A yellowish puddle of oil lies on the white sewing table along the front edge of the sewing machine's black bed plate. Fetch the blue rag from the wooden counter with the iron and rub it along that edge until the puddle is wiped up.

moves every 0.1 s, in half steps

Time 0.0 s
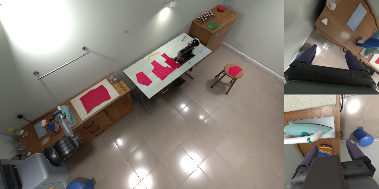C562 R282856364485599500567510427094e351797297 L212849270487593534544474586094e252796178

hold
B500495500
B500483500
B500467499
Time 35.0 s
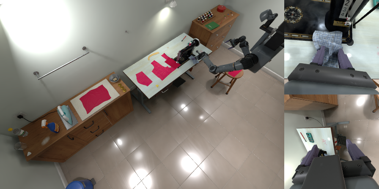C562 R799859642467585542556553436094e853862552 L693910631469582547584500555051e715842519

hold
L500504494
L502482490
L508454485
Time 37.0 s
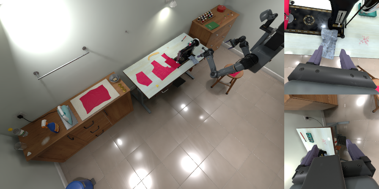C562 R799860642467585542556553436094e853862552 L702883617469583547584500555056e718848506

hold
hold
hold
hold
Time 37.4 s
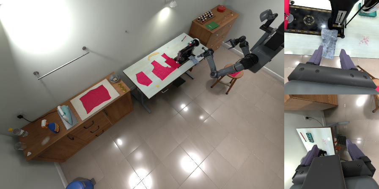C562 R799860642467585542556553436094e853862552 L702883617469583547584500555056e718848506

hold
hold
hold
hold
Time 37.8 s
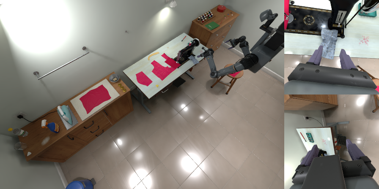C562 R799860642467585542556553436094e853862552 L702883617469583547584500555056e718848506

done
